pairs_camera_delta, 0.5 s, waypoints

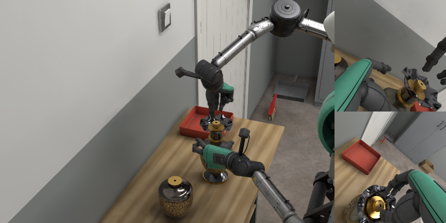R 162 -3 1529, 5 86 51, 43 -48 76, 38, tips 15 20 125, 24 74 125, 6 73 125, -10 40 66, -21 39 60. L 156 105 1512, 9 -24 97, 100 0 -10, 96, tips 15 10 124, 24 -102 125, 6 -104 125, -10 -40 66, -22 -39 60. Base. Camera 1094, -5 -85 -53

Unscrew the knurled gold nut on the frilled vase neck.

R: position x=+1 y=+10 z=+3 rotation rx=+0.7 ry=+6.0 rz=+3.4 grip=+1 thumb thumb_x=+0 thumb_y=+0 thumb_z=+0 index index_x=+0 index_y=+0 index_z=+0 middle middle_x=+0 middle_y=+0 middle_z=+0 ring ring_x=+0 ring_y=+0 ring_z=+0 little little_x=+0 little_y=+0 little_z=+0 | L: position x=+4 y=-8 z=+16 grip=-16 thumb thumb_x=+0 thumb_y=-14 thumb_z=+1 index index_x=+0 index_y=+9 index_z=+0 middle middle_x=+0 middle_y=+11 middle_z=+0 ring ring_x=+0 ring_y=+0 ring_z=+0 little little_x=+1 little_y=+0 little_z=+0 | base forward=+0 left=+0 turn_left=+0.0
